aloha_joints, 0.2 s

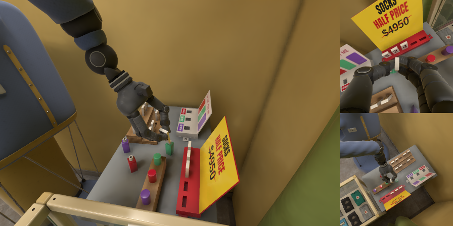R joints 135 3 -122 131 -54 -14 -37, 635 92 997, 56 9 -82, -27 -92 -28, 4, tips 0 -12 176, 15 13 178, -15 14 178. Torso joints 607. Camera 792 -250 1308, -30 78 -54, 94 35 -2
[2.361, 0.050, -2.134, 2.284, -0.946, -0.244, -0.642, 0.02, 0.000, -0.012, 0.176, 0.015, 0.013, 0.178, -0.015, 0.014, 0.178, 0.607]

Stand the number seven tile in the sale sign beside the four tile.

[2.360, -0.001, -2.149, 2.204, -1.040, -0.119, -0.412, 0.00, 0.000, 0.011, 0.164, 0.015, -0.006, 0.169, -0.015, -0.005, 0.169, 0.608]
